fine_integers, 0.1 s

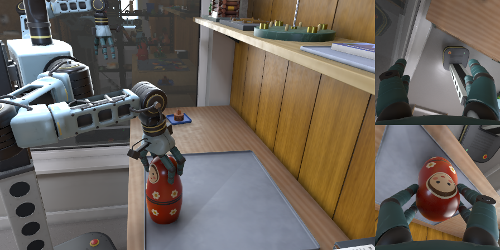R 223 -448 162, 20 6 -98, -28 96 0, 67, tips 19 -41 131, 19 42 131, -19 42 131, -19 -41 131. L 363 327 336, 0 0 -100, 0 -100 0, 112, tips 19 66 131, 19 -66 131, -19 -66 131, -19 66 131. Base. Camera -102 -1002 588, 53 74 -41, 82 -58 2
22318,-44808,16173,-4183,28986,455,6745,1879,-4120,13063,1857,4245,13127,-1857,4224,13136,-1857,-4107,13118,36252,32729,33644,31408,13,-24,11170,1857,6608,13105,1857,-6615,13101,-1857,-6615,13101,-1857,6609,13103,0,0,0

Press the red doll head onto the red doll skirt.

22268,-44733,15097,-4179,29014,465,5215,1868,-2837,12965,1857,2252,12928,-1857,2221,12936,-1857,-2198,12918,36244,32764,33625,31414,13,-43,11170,1857,6608,13105,1857,-6615,13101,-1857,-6615,13101,-1857,6609,13103,-6,-8,-2
